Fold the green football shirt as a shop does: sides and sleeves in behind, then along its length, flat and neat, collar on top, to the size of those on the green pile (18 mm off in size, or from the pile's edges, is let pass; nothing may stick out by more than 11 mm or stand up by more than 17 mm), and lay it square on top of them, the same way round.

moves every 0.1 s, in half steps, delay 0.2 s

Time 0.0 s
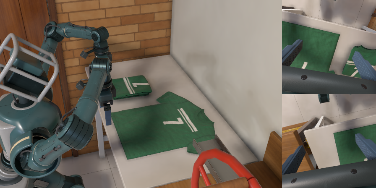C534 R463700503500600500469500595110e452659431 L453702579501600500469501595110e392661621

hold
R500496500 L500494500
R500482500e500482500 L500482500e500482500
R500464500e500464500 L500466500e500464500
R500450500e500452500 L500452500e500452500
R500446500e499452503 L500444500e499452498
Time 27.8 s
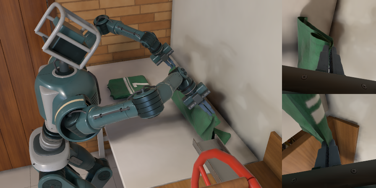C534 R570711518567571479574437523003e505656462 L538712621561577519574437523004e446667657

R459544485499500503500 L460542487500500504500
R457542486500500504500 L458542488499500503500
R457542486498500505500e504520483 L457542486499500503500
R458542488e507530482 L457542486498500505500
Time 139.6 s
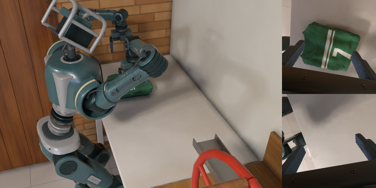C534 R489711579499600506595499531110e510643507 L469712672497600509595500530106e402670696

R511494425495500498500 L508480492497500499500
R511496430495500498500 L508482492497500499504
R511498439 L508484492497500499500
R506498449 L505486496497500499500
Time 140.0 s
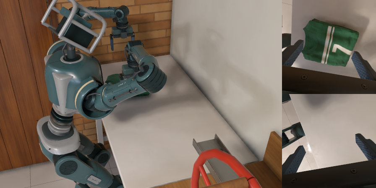C534 R491710563499600503595500531110e508649491 L471707670498600507595500530110e404668695

R504498463497500499500 L503490497
R502500475
R503500488e493502490 L502498499
hold
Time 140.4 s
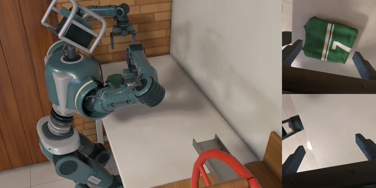C534 R493710554500600501595500531110e506656480 L472705669498600505595500530110e405667694

hold
hold
hold
hold
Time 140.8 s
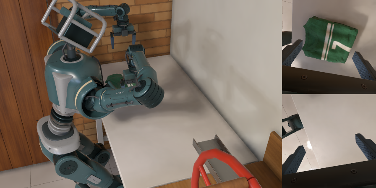C534 R493710553500600501595500531110e506656479 L472704669498600505595500530110e405666694

hold
hold
hold
hold
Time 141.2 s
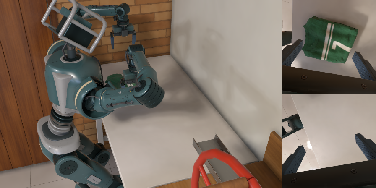C534 R493710553500600500595500531110e506656479 L472704669498600505595500530110e405666694

hold
hold
hold
hold
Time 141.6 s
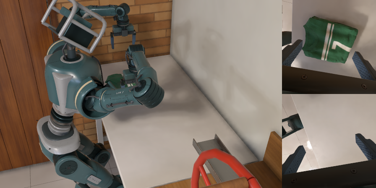C534 R493710553500600500595500531110e506656479 L472704669498600505595500530110e405666694

done
